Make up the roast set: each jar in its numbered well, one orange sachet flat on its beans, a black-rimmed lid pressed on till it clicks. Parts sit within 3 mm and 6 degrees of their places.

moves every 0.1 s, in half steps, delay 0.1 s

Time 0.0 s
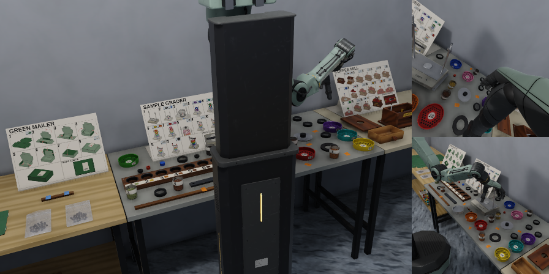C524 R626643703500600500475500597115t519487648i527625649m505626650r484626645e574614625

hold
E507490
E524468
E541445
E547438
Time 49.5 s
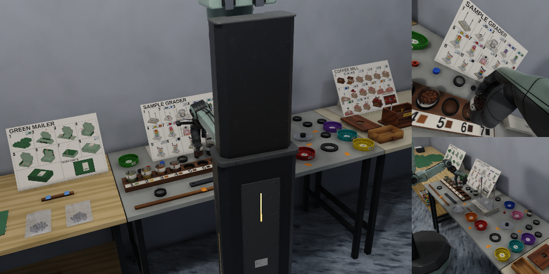C524 R472694675501600500491500600040t520524649i531582650m508584650r487552567e519647570

R457534489
R473520494
R486510498
R498502500
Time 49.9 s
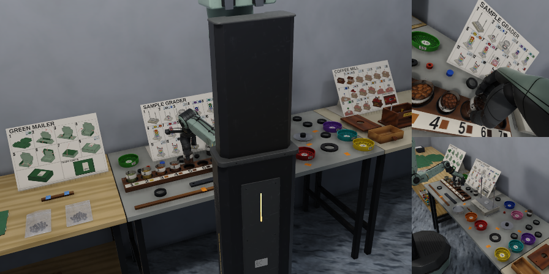C524 R461701673500600500491500600040t520524649i531582650m508584650r487552567e518647573

hold
hold
R502516500
R504530501
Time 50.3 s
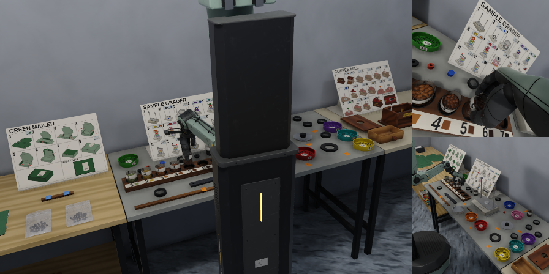C524 R461701673500600500491500600040t520524649i531582650m508584650r487552567e518647573

R504530501
R502524500
R502520500
R500516500
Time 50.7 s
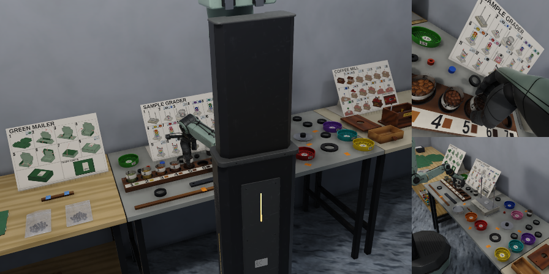C524 R462707673500600500491500600040t520524649i531582650m508584650r487552567e518647573

R500510500
R498506500
R500502500
hold
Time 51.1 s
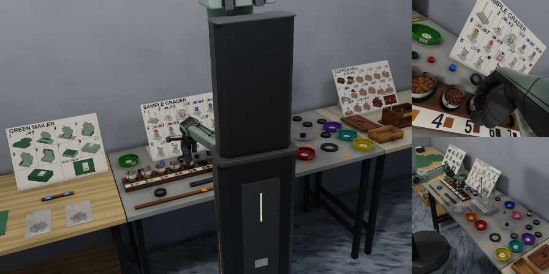C524 R462710673500600500491500600040t520524649i531582650m508584649r487552567e518647573

hold
Rt501512498i500495499m500493498
Rt500504500i500498500m500498500
Rt500499500i500501500m500501500
hold
Ri500501500m500501500
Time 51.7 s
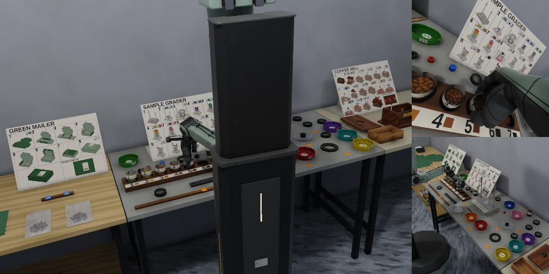C524 R462710673500600500491500600043t520522649i531583650m508586650r487552567e518647573

Rt500499500i500501500m500501500
Rt500497500i500503500m500503500
Rt500494500i500509500m500507500r500498503
Rt500492500i500512500m500510500r500497507
Rt500491500i500513500m500511500r500497508
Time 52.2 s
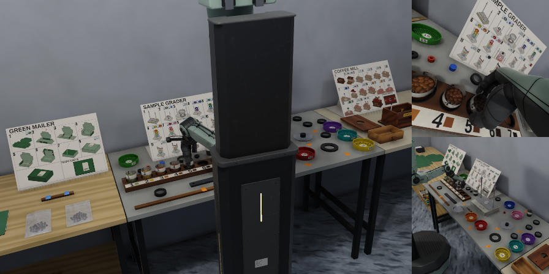C524 R462710673500600500491500600057t520516649i531592650m508593650r487550571e518647573

Rt500491500i500511500m500510500r500499507
Rt500495500r500499505
Rt500499500r500500503
Rr500500502
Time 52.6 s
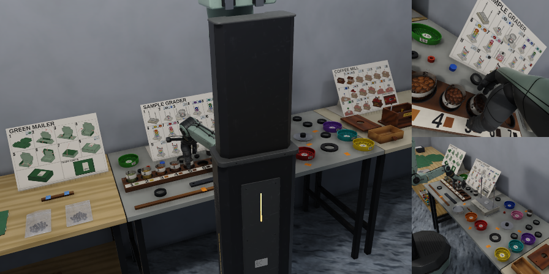C524 R462710673500600500491500600075t520509649i531603650m508602650r487548578e518647573

R500496500
R500478500
R502458502
R508452511
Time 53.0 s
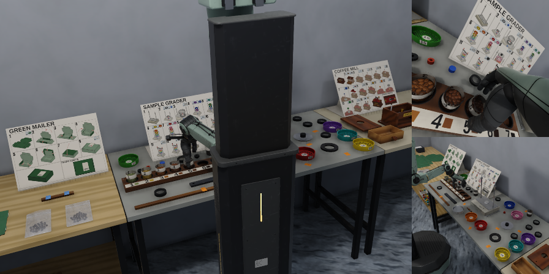C524 R462707673500600500491500600074t519509649i531603650m508603650r487549580e518647573

R518456527
R531462547
R542470565
R551480577
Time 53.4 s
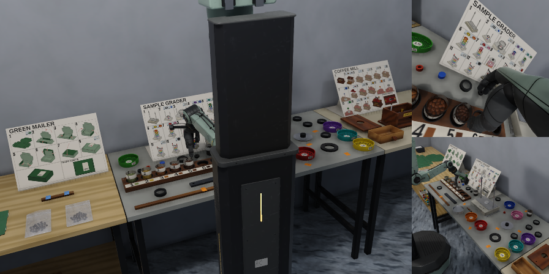C524 R467697681500600500490500600074t520509649i531603650m508603650r487549580e516648575

R554490579
R556500582
R554506579
R549506573
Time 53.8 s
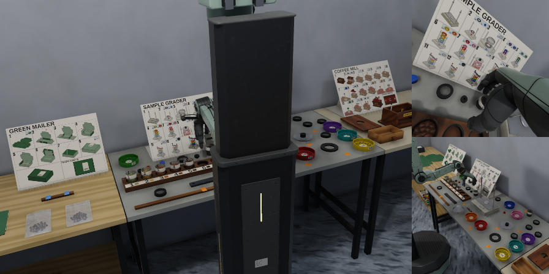C524 R479696699500600499490501600074t520509649i531603650m508603650r487549580e512647586

R541506561
R529506545
R520504529
R510500514
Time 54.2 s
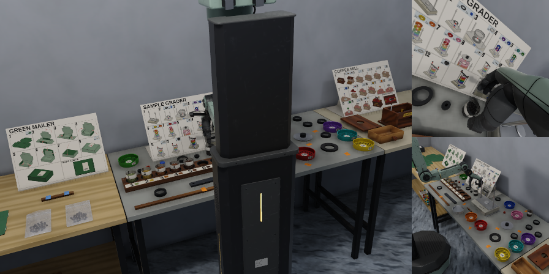C524 R487697711500600499490501600074t520509649i531603650m508603650r487549580e511646597

hold
hold
hold
R500522500t500503500i500497500m500497500
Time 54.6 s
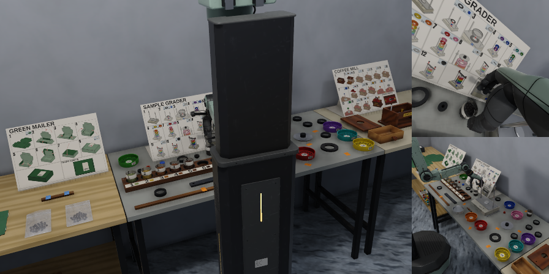C524 R488697712500600500491500600074t520509649i531603650m508603650r487549580e511646598

R500544500t500505500i500496500m500495500
R498550500i500496500m500495500
R498544500t500504500i500495500m500495500
R500536498t500504500i500495500m500495500
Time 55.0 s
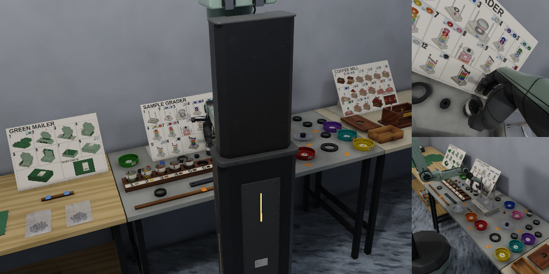C524 R488706712500600499491501600065t520514649i531599650m508598650r487549580e511646598

R500528498t500504500i500495500m500495500
R500520500t500504500i500495500m500495500
R500512500t500504500i500495500m500495500
Rt500504500i500494500m500495500
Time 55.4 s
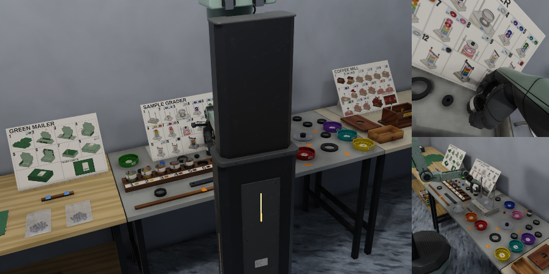C524 R488712712500600500491500600054t520519649i531592650m508591650r487549580e511646598

Rt500504500i500494500m500495500
Rt500504500i500494500m500495500
Rt500505500i500494500m500495500
Rt499500500i500494500m500501500
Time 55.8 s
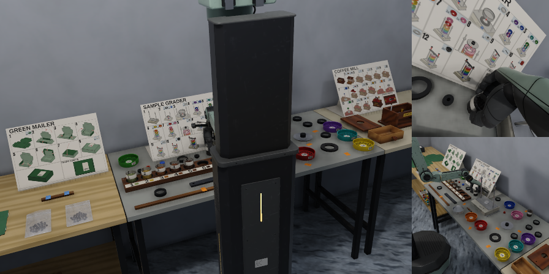C524 R488712712500600500491500600043t520523649i531584650m508586650r487549580e511646598

Ri500494500m500501500
R500496500t500507499i499497499m500496499r500500499
R501478496t501513498i499497499m500494499r500500496
R502458488t502510499i499498499m500496499
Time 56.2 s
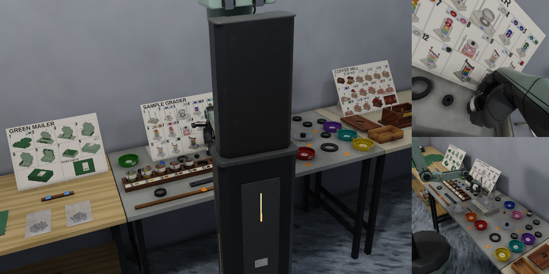C524 R488711712500600500491500600041t519523649i531581650m508585650r487549579e511646598

R508446465t501510499i499496499m500496499r500500496
R513444443t501511498i499495498m500495498r500500497
R517454428500502500500t501512498i499494498m500494498r500500497
R518468426t501514497i499493498m500493498r500501497
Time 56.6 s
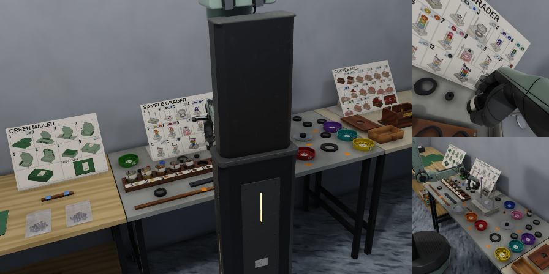C524 R490699703500600501491499600040t520524649i531582650m508585650r487549574e512647590

R517494430t501515497r500501497
R514516439498498500500t501516497i499492499m500492498r500501497
R511524453r500501497
R509520467
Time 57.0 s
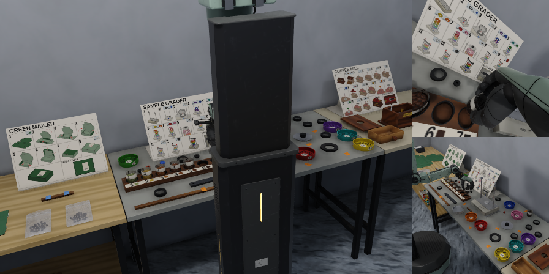C524 R494700687500600501491499600040t520524649i531582650m508585650r487550569e515647572

R505512483
Rr500501499
R500502500
hold
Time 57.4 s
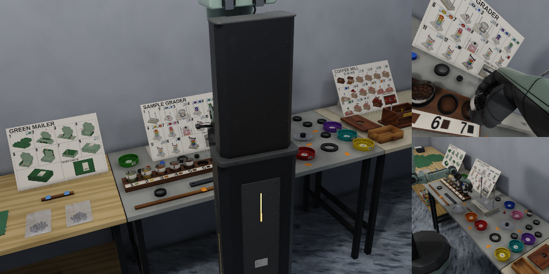C524 R494701685500600500491500600039t520524649i531582650m508585650r487551568e515647570

R500502500
R498514500
R498528500
R500530500
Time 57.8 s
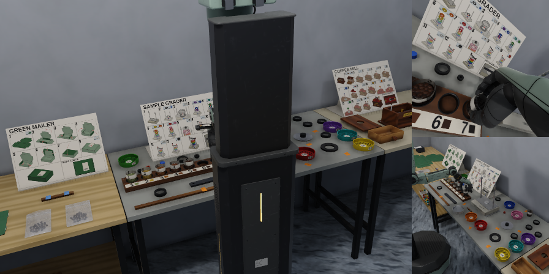C524 R494704685500600500491500600039t520524649i531582650m508585650r487551568e515647570

R500524500
R500518500
R498520498
R498514500
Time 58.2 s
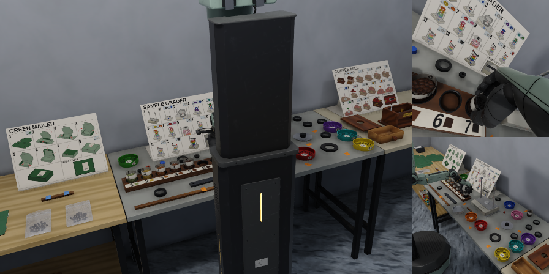C524 R494709685500600500491500600039t519524649i531581650m508584650r487551568e515647570

R500506500
hold
hold
hold
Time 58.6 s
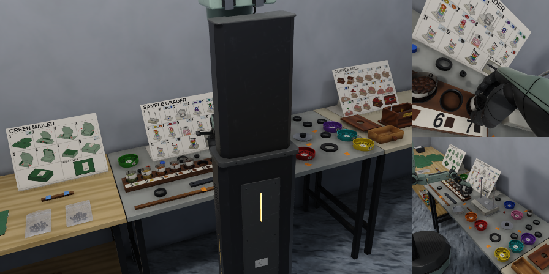C524 R494710685500600500491500600039t519524649i531581650m508584650r487551568e515647570

Rt501508499i500497499m500496499
Rt499500500i500500501m500499500
Rt500499500i500501500m500501500
hold
Rt500500499i500501500m500501500
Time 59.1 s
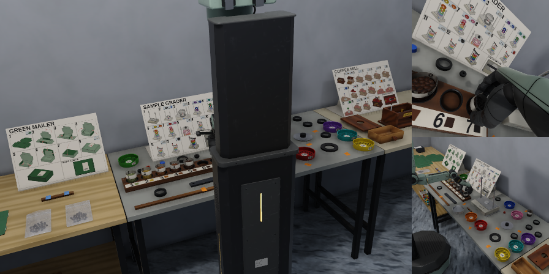C524 R494710685500600500491500600043t519522649i531582651m508586650r487551568e515647570

Rt500499500i500502500m500501500
Rt500495500i500505500m500505500r500500501
Rt500492500i500511499m500508500r500498505
Rt501491500i500513499m500510500r500499506
Rt501491500i500513500m500510500r500499507
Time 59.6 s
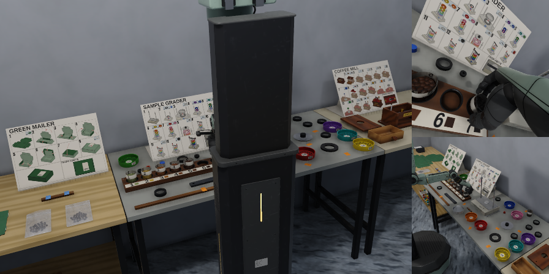C524 R494710685500600500491500600057t519516649i531591650m508593650r487550571e515647570

Rt500493500i500509500m500508500r500499506
Rt500497500m500505500r500499505
Rr500499503
Rt500501500
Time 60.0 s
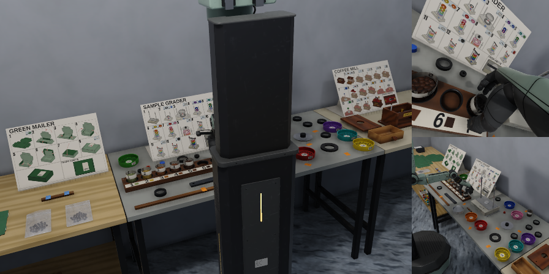C524 R494710685500600500491500600074t519509649i531602650m508602650r487549578e515647570

R500490500
R500468500
R504446499500502500500
R512428498
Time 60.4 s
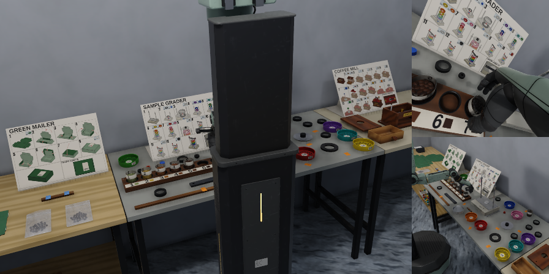C524 R494705685500600500491500600074t519509649i531603650m509602650r487548579e515647570

R525420498500504500500
R539420498
R545426497498502500500
R543436497
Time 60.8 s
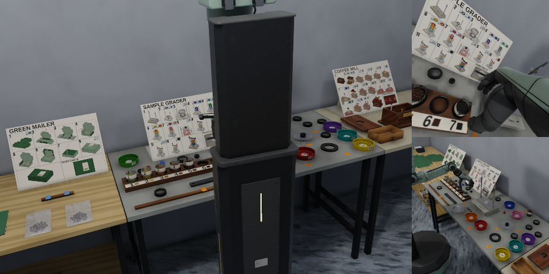C524 R501688684500600501493499600074t519510649i531603650m509602650r487548579e515647570

R535450499
R526466500
R516480501498502500500
hold
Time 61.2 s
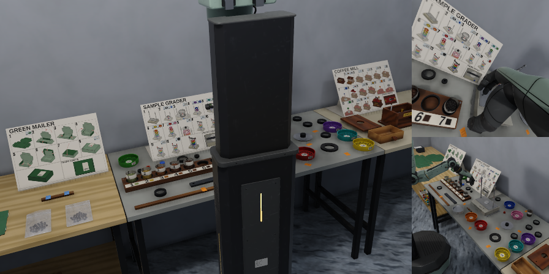C524 R508678684500600500494500600074t519510649i531603650m509602650r487548579e514647572

R502498500
hold
hold
B499500498
B497500493
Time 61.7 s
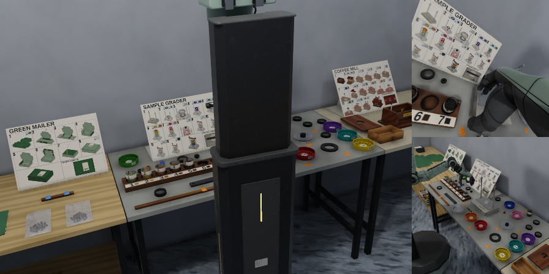C524 R508677684500600500494500600074t519510649i531603650m509602650r487548579e514648573

B494500486
B490500478
B487500471
R502498498 B484501464
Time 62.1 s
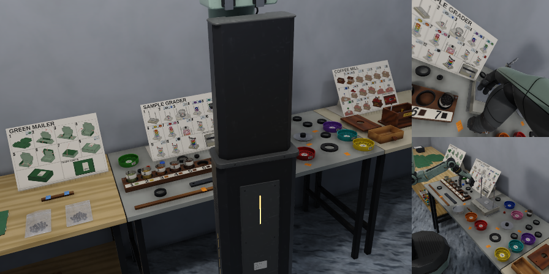C524 R515678681500600499500501600074t519510649i531603650m509602650r487548579e515648570

B481501457
B479501453
B477501448
B474501444
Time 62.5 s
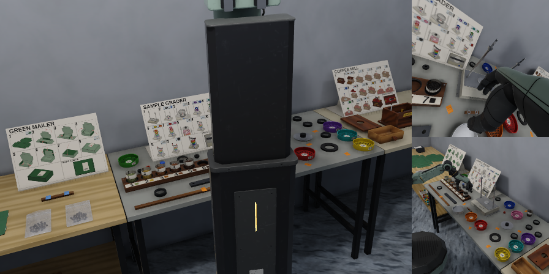C524 R534677672500600500513500599074t519510649i531603650m509602650r487548579e518648563

B472502440
R502500498 B472502436
B471502436
B470502436
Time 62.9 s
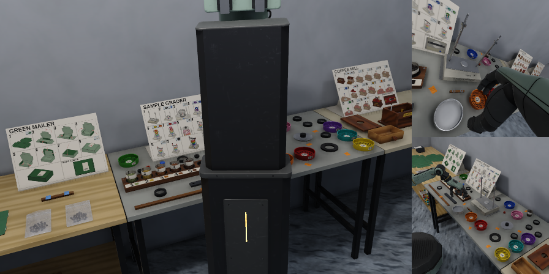C524 R557677655500600500532500595074t519510649i531603650m509602650r487548579e521648551

B470502435
B471502435
B471502436
B472502439
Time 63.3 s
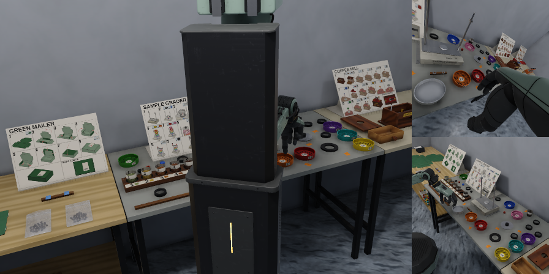C524 R578677632499600500550500586074t519510649i531603650m509602650r487548579e521648538

B474502443
B476501447
B478501452
R499500503 B480501455
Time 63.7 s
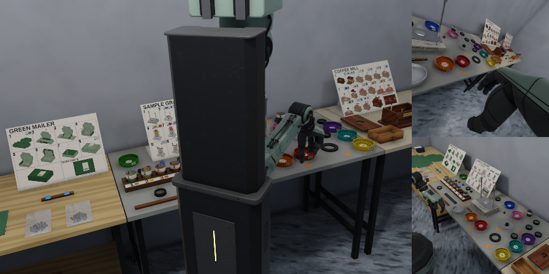C524 R592677607499600500566500575074t519510649i531603650m508602650r487548579e518648524

B483501461
R498500501 B485501468
B488501475
B492501482
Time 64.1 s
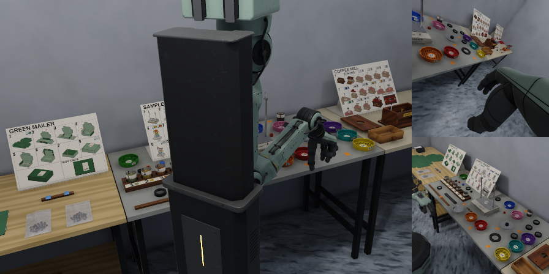C524 R597677593499600500573500568074t519510649i531603650m508602650r487548579e516648519

R500500503 B496501490
B499500496
B504500497
B511500496
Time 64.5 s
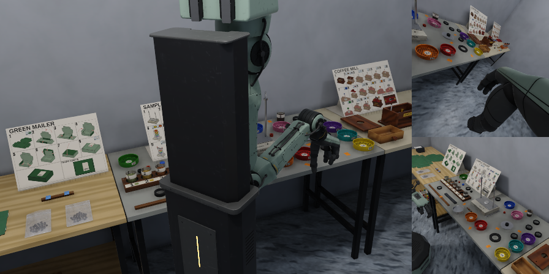C524 R599677590500600500575500567074t519510649i531603650m508602650r487548579e515648517

B517500494
B523500491
B529500489
B535500487
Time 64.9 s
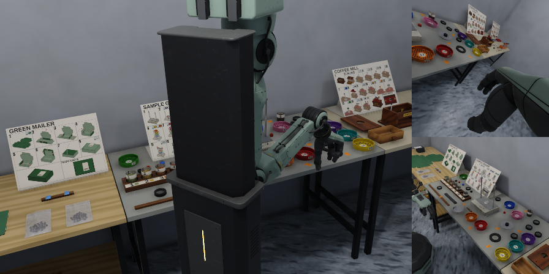C524 R605677596500600500576500565074t519510649i531603650m508602650r487548579e520648522

B540500485
B545499485
B550499484
B553499484
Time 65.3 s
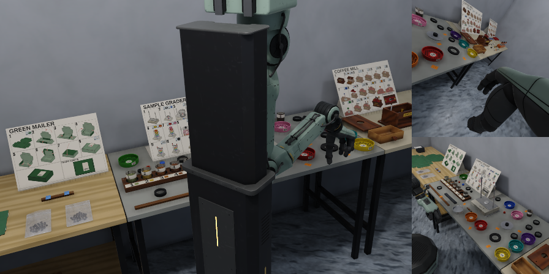C524 R622677608500600500579500562074t519510649i531603650m508602650r487548579e535648540

B556499483
B559499482
B562499482
B563499482
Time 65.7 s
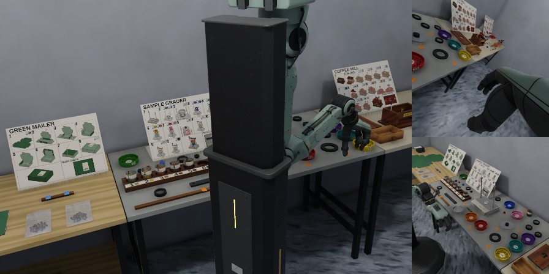C524 R641677621500600500581500558074t519510649i531603650m508602650r487548579e548648554

B563499482
B563499481
B562499481
B562499482
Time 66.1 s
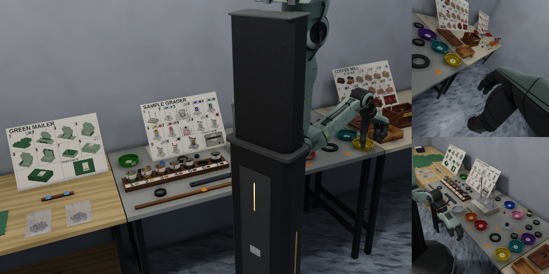C524 R665677635500600500584500554074t519510649i531603650m508602650r487548579e568648574

B560499483
B557499484
B554499485
B550499486
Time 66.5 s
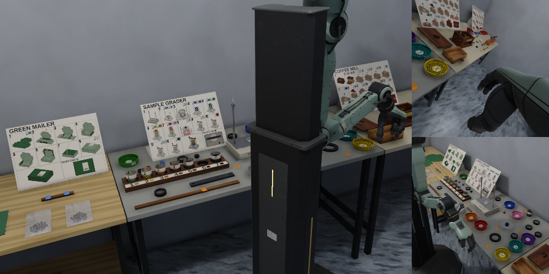C524 R688678648499600500587501549074t519510649i531603650m508602650r487548579e588648591

B546499487
B541499489
B536499490
B530499492
